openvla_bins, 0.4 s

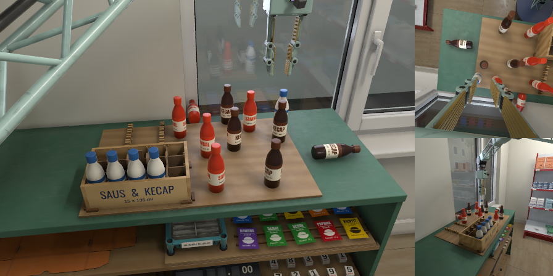R 222 -219 1056, 0 85 53, -99 6 -9, 42. Base. Camera 647, -2 -84 -55

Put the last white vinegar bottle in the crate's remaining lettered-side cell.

145 147 157 128 128 128 61 128 128 128
